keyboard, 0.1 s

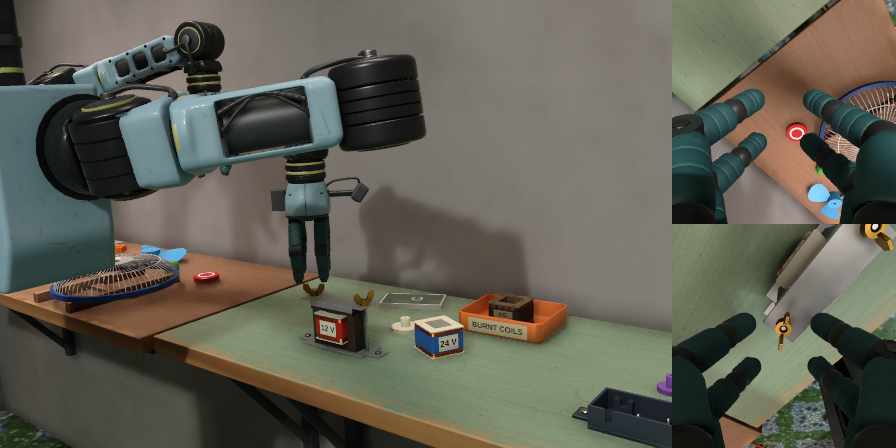R -52 252 1004, 0 100 0, -3 0 -100, 37, tips 19 -27 131, 19 26 131, -19 26 131, -19 -26 131. L -229 111 1222, 0 100 0, -98 0 -19, 26, tips 19 21 131, 19 -21 131, -19 -21 131, -19 21 131. Base. Camera 367, -1 18 98, 100 6 0

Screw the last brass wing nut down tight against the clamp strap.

R> f6 e5 x9
